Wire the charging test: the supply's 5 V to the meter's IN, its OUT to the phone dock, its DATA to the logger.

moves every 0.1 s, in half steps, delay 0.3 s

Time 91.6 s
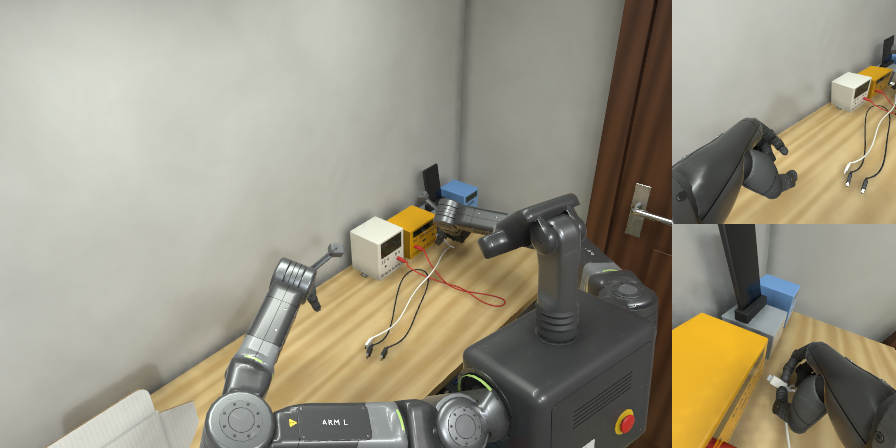C531 R564748621473592527571500570001t518534607i520555607m507545563r490543556l478542551e624701542 L473697494527592527552509415014t515473624i516432626m507457574r490460566l479461560e455666383

R502498500
hold
R502498502 L500500500
Rt503514490i502492496
hold
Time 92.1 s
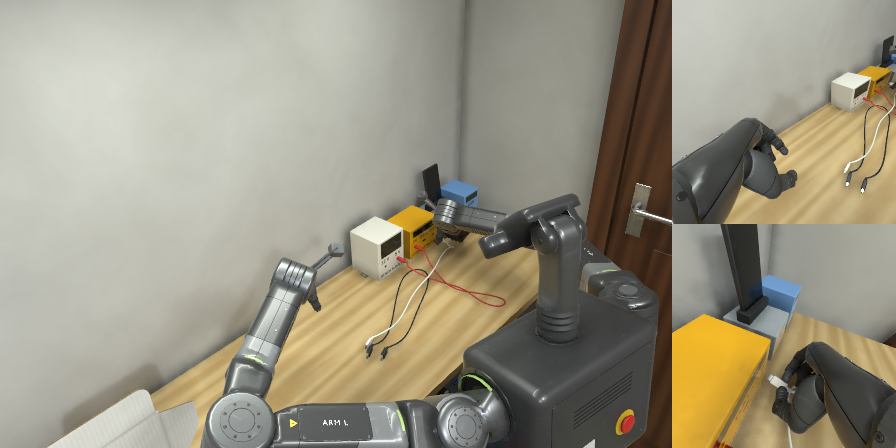C531 R564748621473592527571500570001t518534608i519555607m507545563r490543556l478542551e622701542 L473697493527592527552509415014t515473624i516432626m507457574r490460566l479461560e455666383

hold
hold
hold
R500496502495494497500
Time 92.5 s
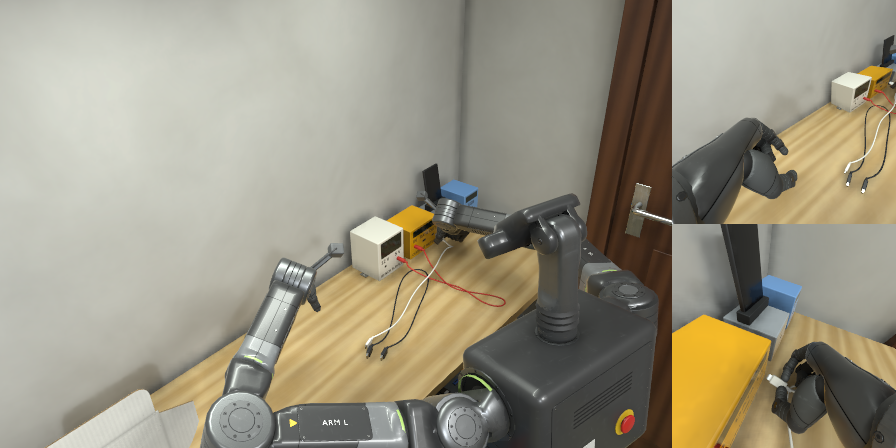C531 R564748622473592527571500570001t519534607i521555607m507545563r490543556l478542551e622701542 L473697494527592527552509415014t515473624i516432626m507457574r490460566l479461560e455667383

R499494504488488492500
R497494507486484490500
R497494505486484490500
R499496504
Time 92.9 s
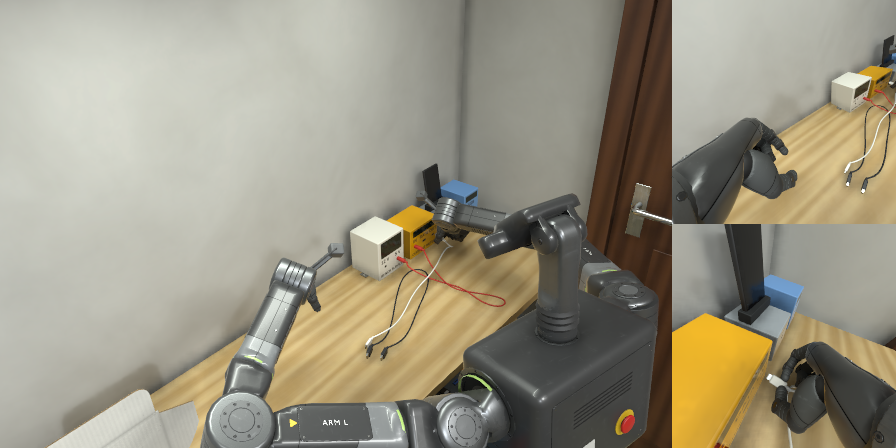C531 R564748622474593524569501572001t520534607i521555608m507545563r490543556l478542551e622701542 L473697494527592527552509415014t515473624i516432626m507457574r490460566l479461560e455667383

R496496503
R496498503500500500500
R498496502498500500500
R500498500495500505500
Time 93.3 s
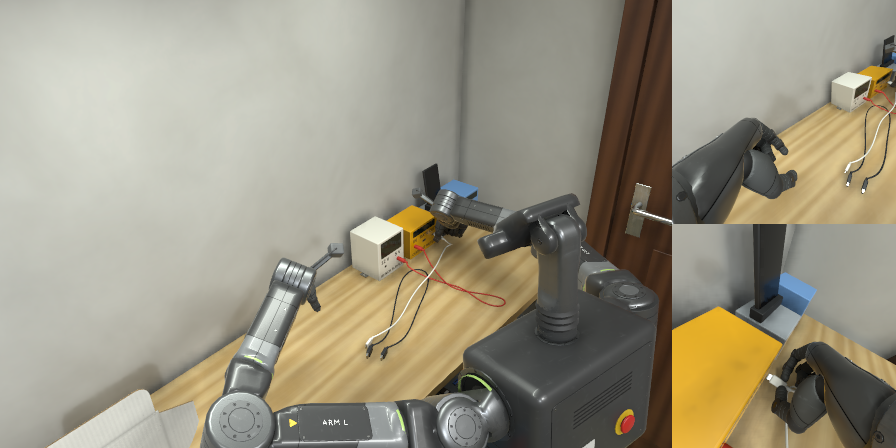C531 R563747623477596515563503578001t520534607i521555608m507545563r490543556l478542551e618699542 L473697494527592527552509415014t515473624i516432626m507457574r490460566l479461560e455667383

R500498500493500509500
R500498502504500497500
R500498502514500485500
R500498500504500497500
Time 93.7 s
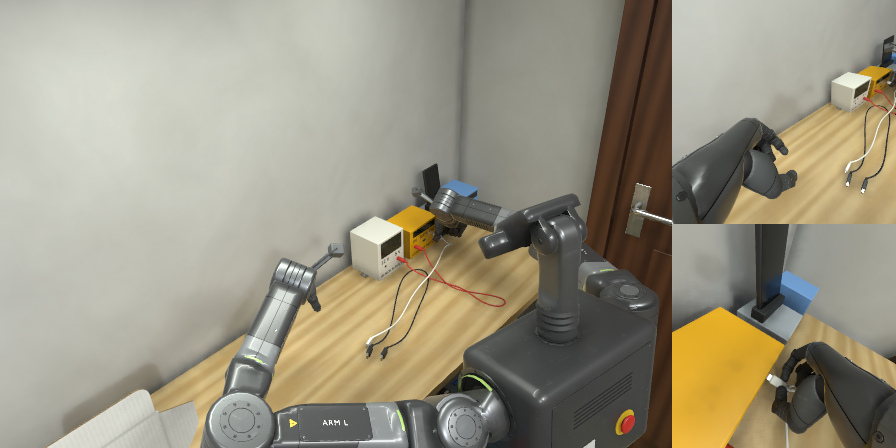C531 R563747623474596512563507578001t519534607i521555607m507545563r490543556l478542551e616699542 L473697494527592527552509415014t515473624i516432626m507457574r490460566l479461560e455667383

R500500500490500512500
R500500500497500505500
R498500498512500488500
R498500498503500495500
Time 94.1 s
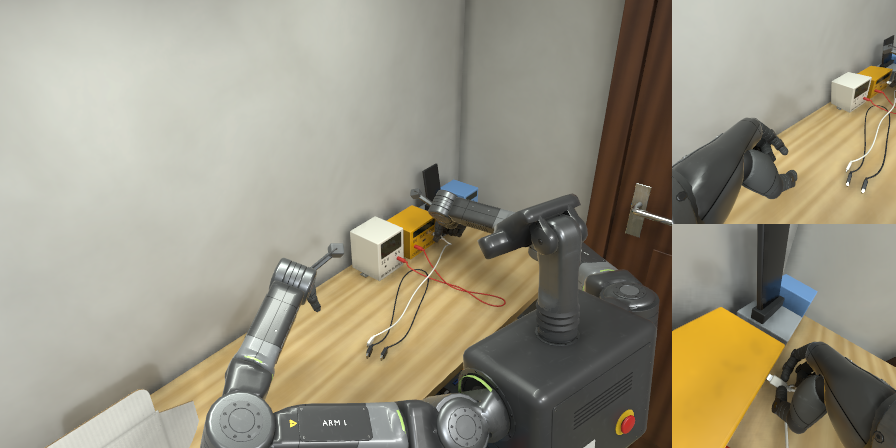C531 R563747623477596514563504578001t519534607i521555607m507545563r490543556l478542551e616699542 L473697494527592527552509415014t515473624i516432626m507457574r490460566l479461560e455667383

R498500498488500512500
R498496500497500505500
R498494500512500488500t502515490i499491497e493496497
R498494498508498490500
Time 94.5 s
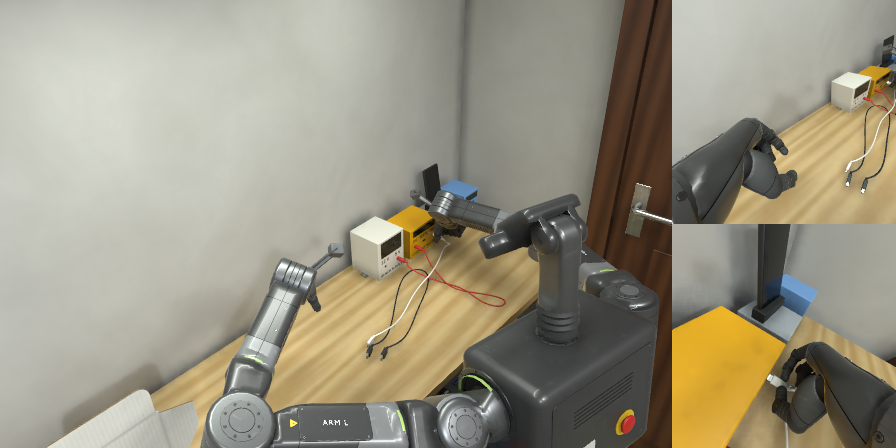C531 R563748623475596513563506578001t519534607i521555607m507545563r490543556l478542551e616700542 L473697494527592527552509415014t515473624i516432626m507457574r490460566l479461560e455667383

R498496500493498505500
R500498502482498513500
R500498500480498516500
R500498500484502513500
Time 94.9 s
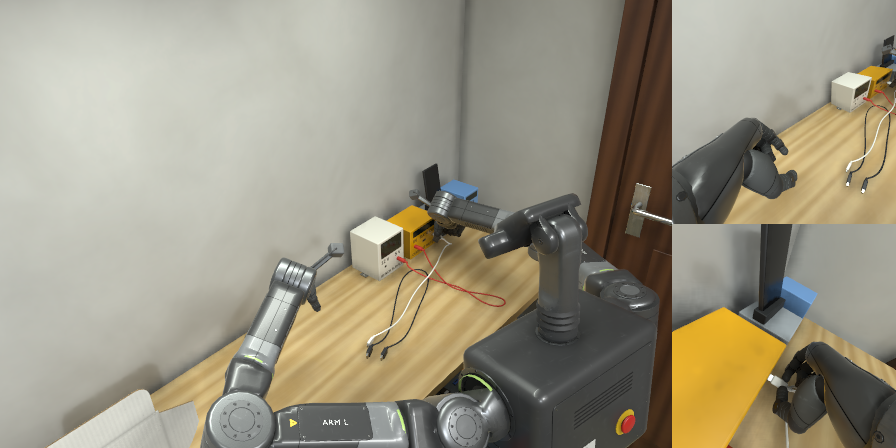C531 R563747624479596516562501578001t518534607i518556608m507545563r490543556l478542551e616699542 L473697494527592527552509415014t515473624i516432626m507457574r490460566l479461560e455666383

R500498498490508510500
R500498498501502506500
R500498500511496502500
R500496500517500493500
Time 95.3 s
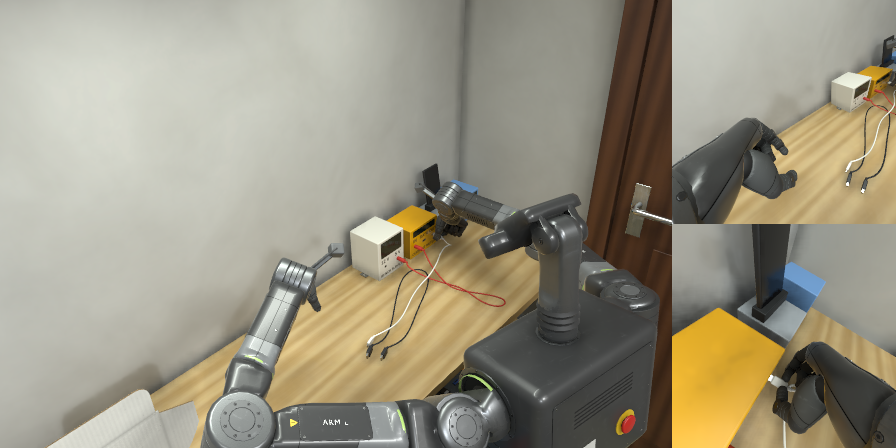C531 R562747623469595504562517576001t518534607i518556609m507545563r490543556l478542551e614698542 L473697494527592527552509415014t515473624i516432626m507457574r490460566l479461560e455666383

R498496498519506482500
R496494499518502475500
R496494499516494473500e480492499
R496496499513498480500
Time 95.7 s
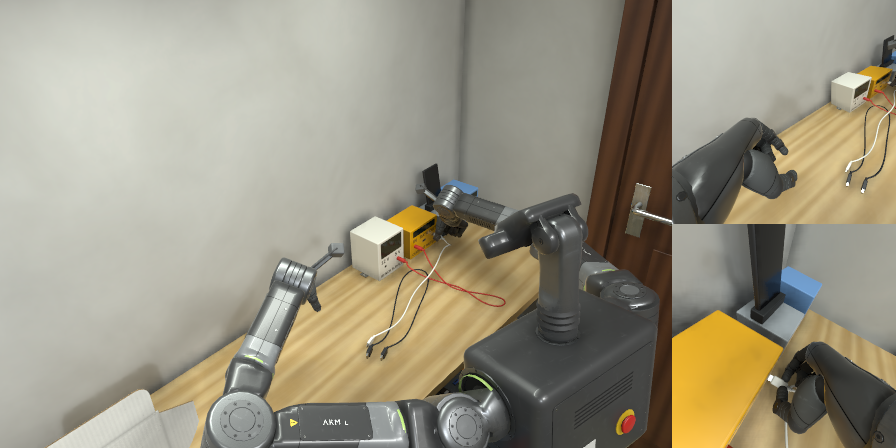C531 R562747624474596514563506577001t518534607i518556609m507545563r490543556l478542551e616699542 L474697494527592527552509415014t515473624i516432626m507457574r490460566l479461560e455666383

R496496499510504488500
R496498499506502501500
R498498500500494510500
R496498503491494516500
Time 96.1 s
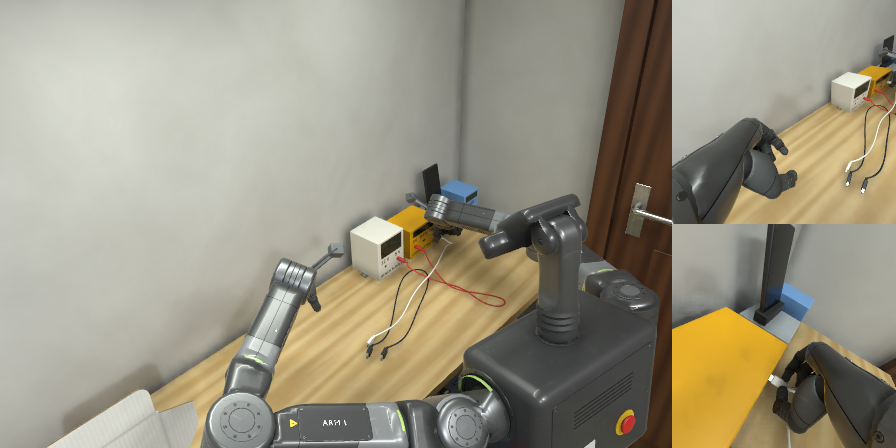C531 R563747624487597522563491577001t518534607i518556609m507545563r490543556l478542551e614699542 L473697494527592527552509415014t515473624i516432626m507457574r490460566l479461560e455667383

R496498503483500517500
R494498501486502513500
R494496499
hold
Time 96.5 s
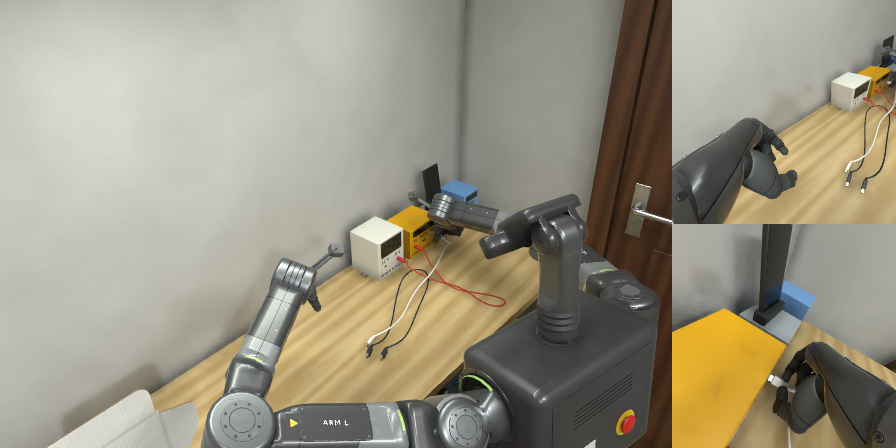C531 R563747624480596519562497578001t518534607i518556609m507545563r490543556l478542551e616699542 L474697494527592527552509415014t515473624i516432626m507457574r490460566l479461560e455667383

R494496499500500500500
hold
hold
Rt504516489i503489494
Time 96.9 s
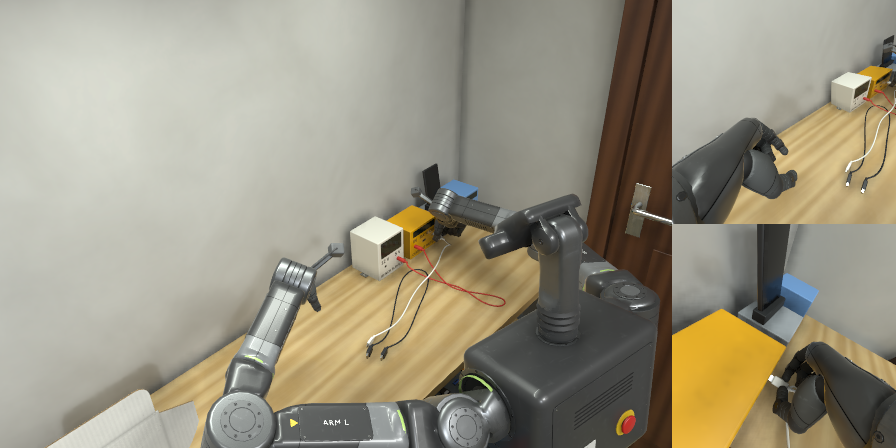C531 R562747624477596514563504578001t518534607i518556609m507545563r490543556l478542551e615699542 L473697494527592527552509415014t515473624i516432626m507457574r490460566l479461560e455667383

Rt504519487i503486492
R492494501496500501500t504519486i502485491
R488492500492502499500i498485490
R488492500488504500500i502485491
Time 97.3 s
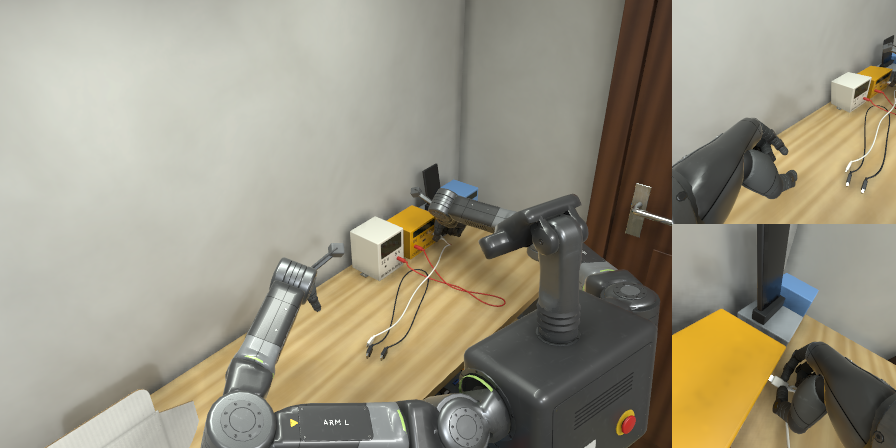C531 R562747624477596514563503577001t518534607i523556609m507545563r490543556l478542551e615699542 L473697494527592527552509415014t515473624i516432626m507457574r490460566l479461560e455667383

R488494500490502500500
R488496500496500501500
R488496502504498501500
R488498502512494500500
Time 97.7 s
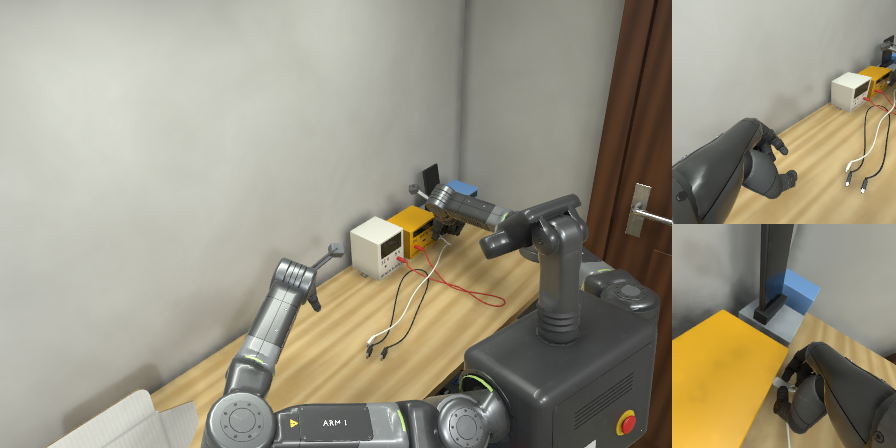C531 R561746624477597508565509576001t517535607i518556609m507545563r490543556l478542551e609697541 L473697493527592527552509415014t515473624i516432626m507457574r490460566l479461560e455667383

R490500504520492501500
R490500504522492500500
R488498502516494501500
R486496502500498500500
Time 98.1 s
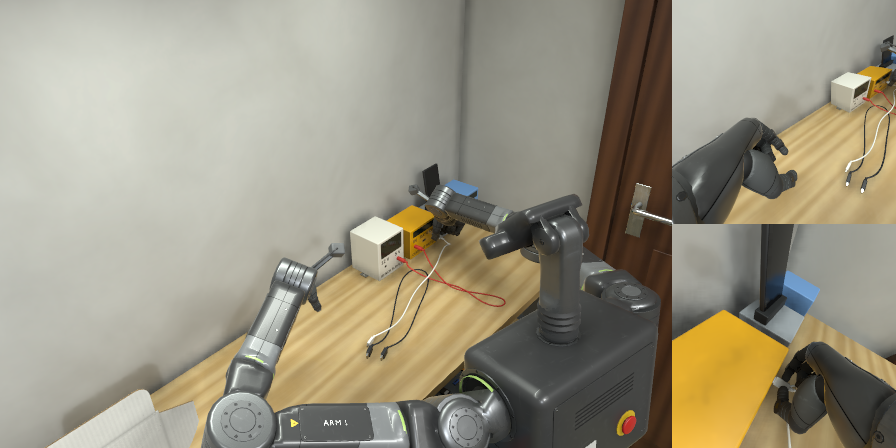C531 R561747624478597513564505577001t517535607i518556609m507545563r490543556l478542551e611698541 L474697493527592527552509415014t515473624i516432626m507457574r490460566l479461560e455667383

R484494503486504500500
R484492503482504501500
R484492503486502500500t503517489i504483488
R485492505498500500500
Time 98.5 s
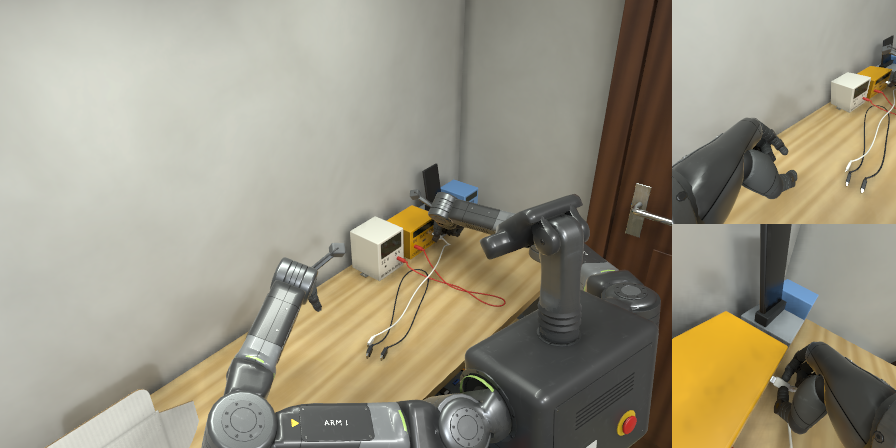C531 R561747624477596518562500578001t517535607i518556609m507545563r490543556l478542551e616700542 L474697493527592527552509415014t515473624i516432626m507457574r490460566l479461560e455667383

R484494503506496501500
R486496500508496501500
hold
hold
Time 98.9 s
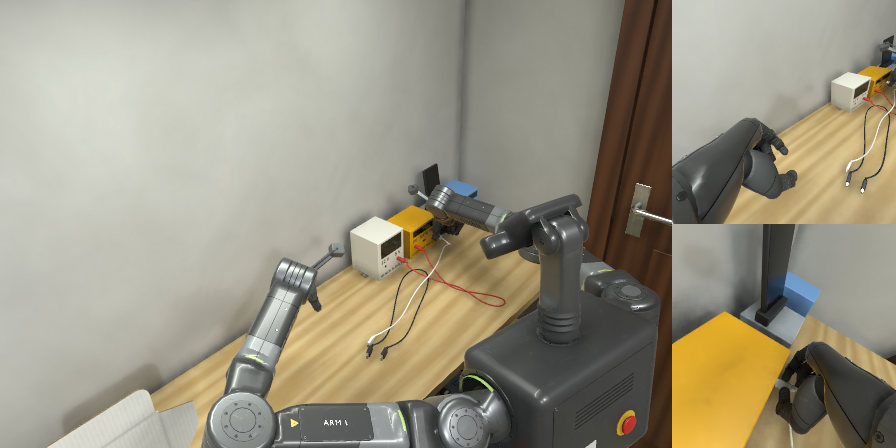C531 R561747625477597513564504577001t514535607i518556609m507545563r490543556l478542551e610698541 L474697494527592527552509415014t515473624i516432626m507457574r490460566l479461560e455667383

R494496499
R502496500
R504496499
R504498499
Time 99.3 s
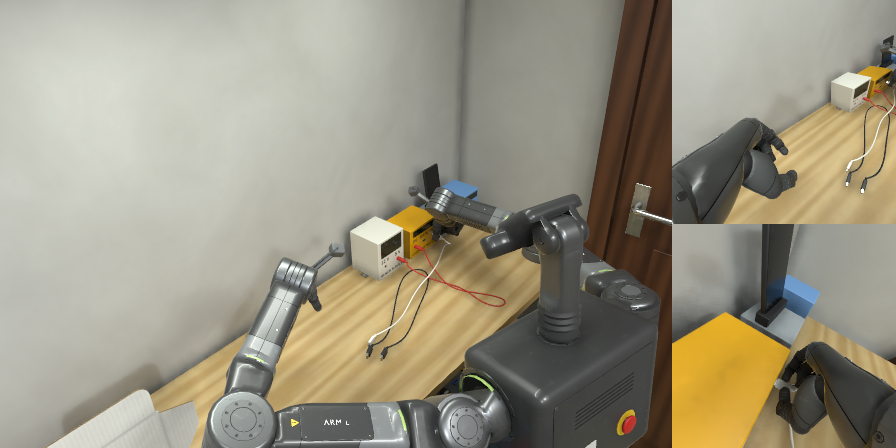C531 R561747625477596515564503577001t514534607i518556609m507545563r490543556l478542551e611699541 L474697494527592527552509415014t515473624i516432626m507457574r490460566l479461560e455667383

hold
Rt505514492i503488492
R500496498t502505497i501496498
R498496498t500499500i500501500
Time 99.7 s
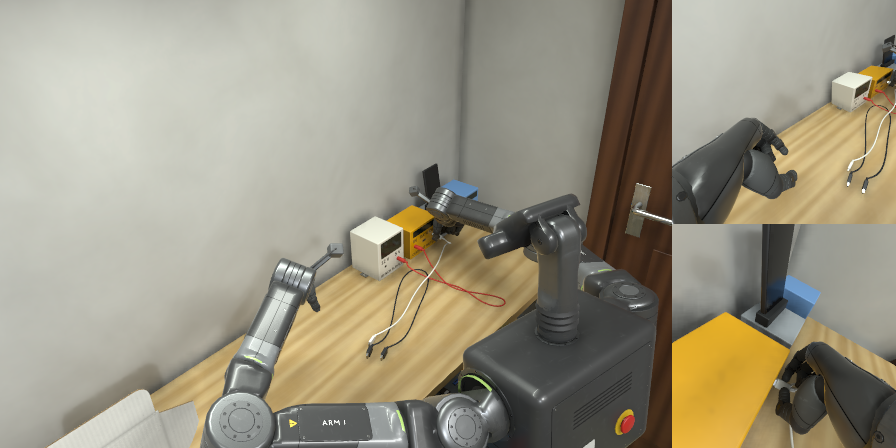C531 R561747625477596515563503578001t514534607i519556608m507545563r490543556l478542551e613699542 L473697494527592527552509415014t515473624i516432626m507457574r490460566l479461560e455667383

hold
Rt500498500i500503500
R500492500t500497500i500503500
R502484498t500495500i499506500m500499502r500499501l500499501e498486500
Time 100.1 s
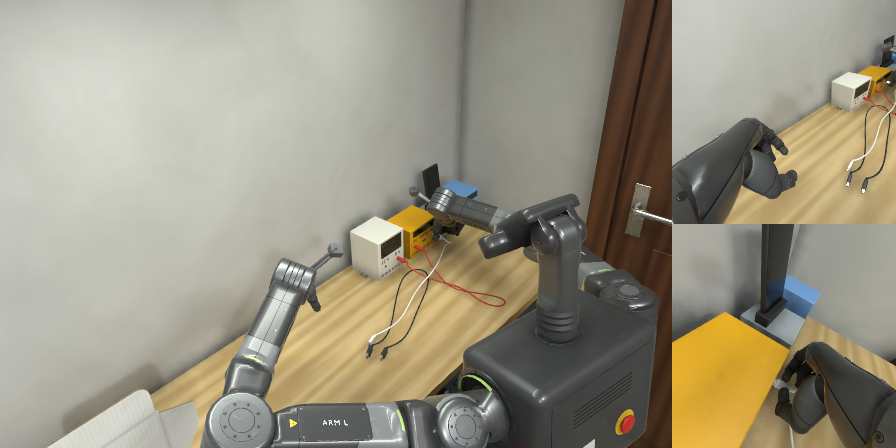C531 R561747625477596515563503578002t514533607i519556608m507545563r490543556l478542551e613699542 L473697494527592527552509415014t515473624i516432626m507457574r490460566l479461560e455667383

R503468495t502498499i499505500m500499505r500498504l500498504
R509456492m500498507r500499504l500499503
R516450487m500499507r500499507l501498503
R521448482t502501500m500500506l501499504
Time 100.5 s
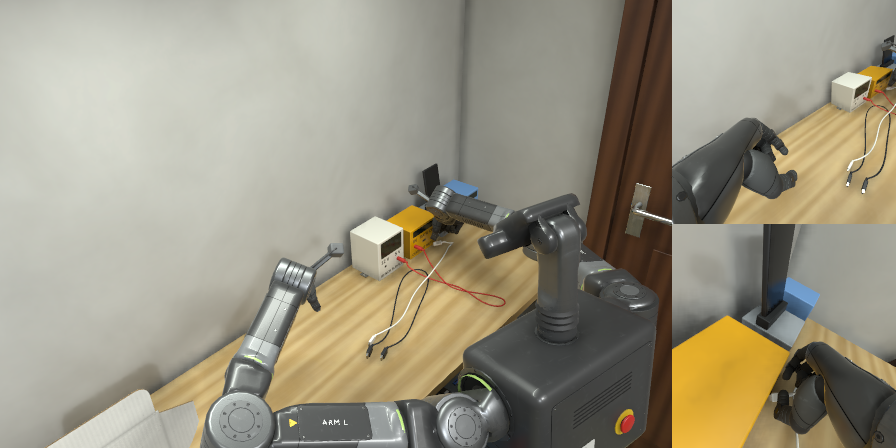C531 R561744625477596515563503578009t515529607i518562608m507544565r490542557l478541553e613696542 L473697494527592527552509415014t515473624i516432626m507457574r490460566l479461560e455666383

R519460482r500499505
R514474485t501501500m500500503r500500502
R509486492r500500502l500500502
R504494497
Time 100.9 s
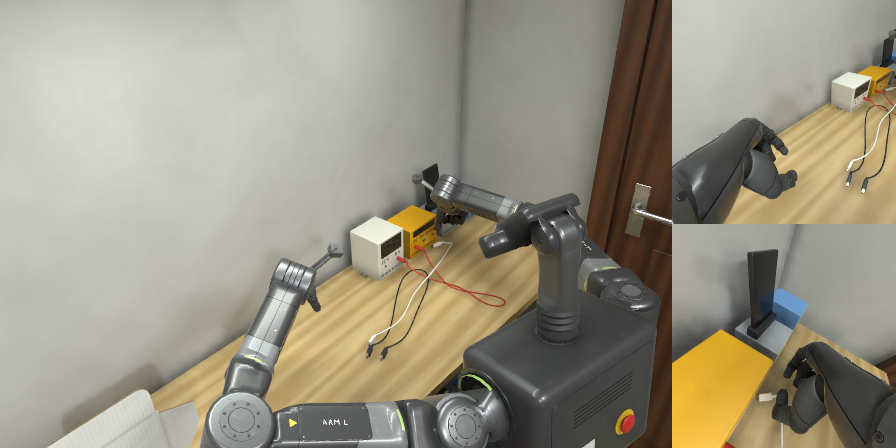C531 R564735622477596515563503578009t517530607i518563608m507543572r490541564l479539557e618694543 L473697494527592527552509415014t515473624i516432626m507457574r490460566l479461560e455666383

hold
hold
hold
hold
R502498498
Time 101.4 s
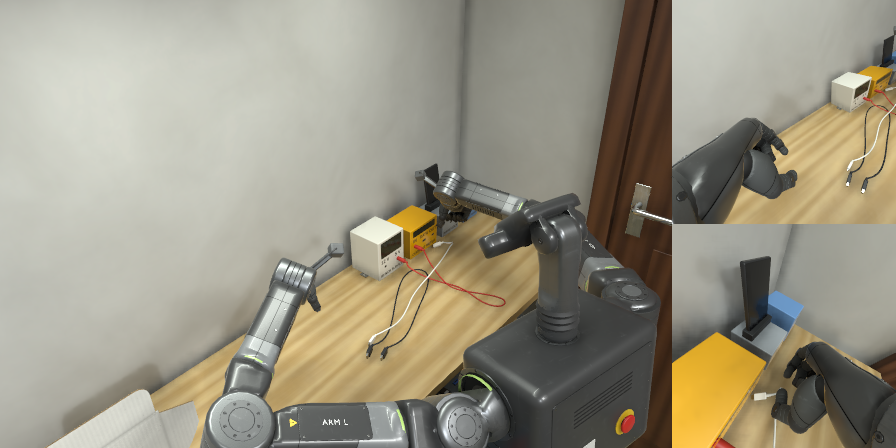C531 R565733621477596515563503578008t517531607i518563608m507543574r490540566l479539559e621692543 L473697494527592527552509415014t515473624i516432626m507457574r490460566l479461560e455666383

R501498496
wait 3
R497514496503492495500t500498500i500502500
R493530495507484491500
R493536493510478486500t500498500
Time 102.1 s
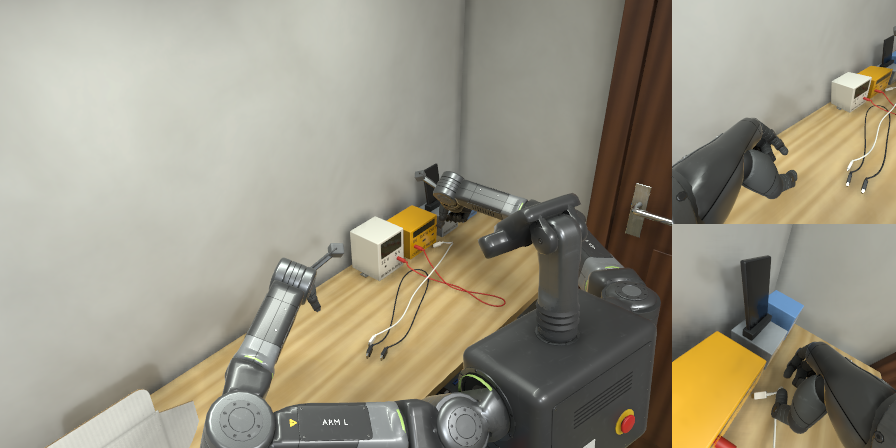C531 R565733621477596515563503578008t517531607i518563608m507543574r490540566l479539559e621692543 L473697494527592527552509415014t515473624i516432626m507457574r490460566l479461560e455666383

R495530495512476486500
R495530495512474486500
R495526495512472488500e518508501
R497528496512474488500
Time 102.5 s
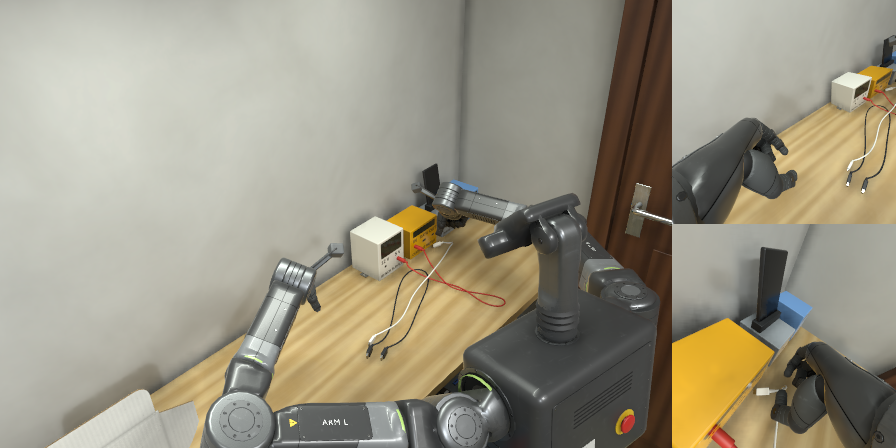C531 R564739620483597517553495585010t517529606i518565608m507543574r490540566l479539559e622695543 L473697494527592527552509415014t515473624i516432626m507457574r490460566l479461560e455666383

R500526498512478490500
R500518498509486494500
hold
hold
